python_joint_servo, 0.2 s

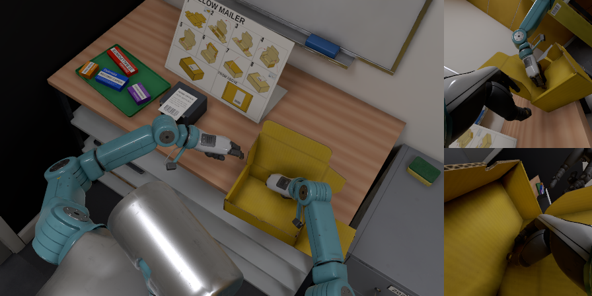R joints 63 11 -55 62 66 -55 -63, 621 -8 778, 36 0 -93, 2 100 1, 17, tips 15 24 124, 16 69 125, 6 43 72. L joints 43 43 -34 103 78 -45 -43, 572 148 892, 42 -28 -86, -34 83 -44, 29, tips 15 -16 125, 15 -77 125, 7 -44 74. Torso joints 242. Base. Camera -50 -183 1991, 48 28 -83, 56 -83 4
right.servo_j([1.106, 0.184, -0.965, 1.088, 1.150, -0.958, -1.098])
right.gripper.move(0.017)
right.move_thumb(0.015, 0.024, 0.124)
right.move_index(0.016, 0.069, 0.125)
right.move_middle(0.006, 0.043, 0.072)
left.servo_j([0.759, 0.749, -0.588, 1.796, 1.369, -0.781, -0.744])
left.gripper.move(0.029)
left.move_thumb(0.015, -0.016, 0.125)
left.move_index(0.015, -0.077, 0.125)
left.move_middle(0.007, -0.044, 0.074)
torso.move(0.242)
base.move(0.000, 0.000, 0.000)

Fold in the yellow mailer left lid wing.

right.servo_j([1.116, 0.152, -0.959, 1.004, 1.170, -0.942, -1.152])
right.gripper.move(0.019)
right.move_thumb(0.016, 0.023, 0.125)
right.move_index(0.016, 0.071, 0.126)
left.servo_j([0.762, 0.746, -0.589, 1.789, 1.372, -0.783, -0.748])
